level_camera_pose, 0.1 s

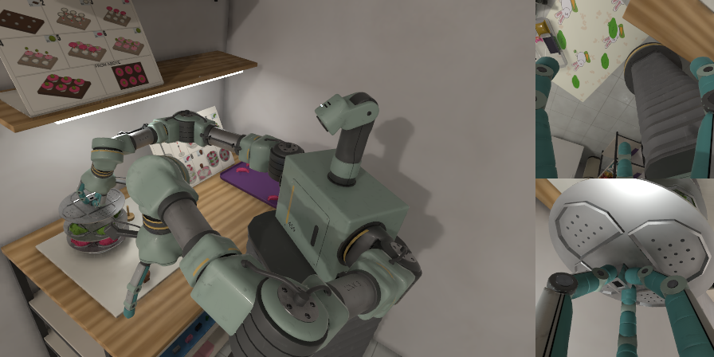R -466 705 848, -39 90 20, -28 9 -95, 14, tips 0 -19 147, 9 4 146, -11 13 150. L -130 546 432, 0 100 0, -44 0 90, 142, tips 0 82 147, 71 -41 147, -71 -41 147. Base. Camera 1721, 7 55 83, 99 -13 0
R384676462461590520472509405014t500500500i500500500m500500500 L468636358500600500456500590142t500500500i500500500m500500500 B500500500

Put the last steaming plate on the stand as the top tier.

R384682462462590520472509405000t500508497i499500500m505491496
